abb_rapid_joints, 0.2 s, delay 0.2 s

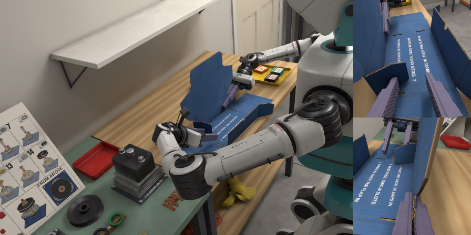R joints 58 52 -75 81 -37 54 -90, 515 -115 35, 8 91 -40, 100 -9 1, 3. L joints 75 52 -93 90 -40 54 -84, 464 92 36, -8 -83 -55, -100 10 0, 49. Torso joints 291. Base. Camera -83 849 761, 56 -61 -56, -79 -59 -15
T_ROB_R: MoveAbsJ [58.4,51.7,-74.8,80.7,-37.3,54.3,-89.7], vmax, fine, tool0;
T_ROB_R: g_MoveTo 2.7;
T_ROB_L: MoveAbsJ [75.0,52.2,-93.3,90.0,-40.4,53.6,-84.4], vmax, fine, tool0;
T_ROB_L: g_MoveTo 49.4;
Set_torso [291.1];
Set_base [0.0,0.0,0.0];

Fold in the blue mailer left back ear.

T_ROB_R: MoveAbsJ [58.2,51.7,-75.0,80.7,-37.7,53.6,-89.8], vmax, fine, tool0;
T_ROB_R: g_MoveTo 0.0;
T_ROB_L: MoveAbsJ [74.3,45.9,-91.7,83.0,-39.2,55.0,-85.0], vmax, fine, tool0;
T_ROB_L: g_MoveTo 49.3;
Set_base [0.1,0.0,0.0];
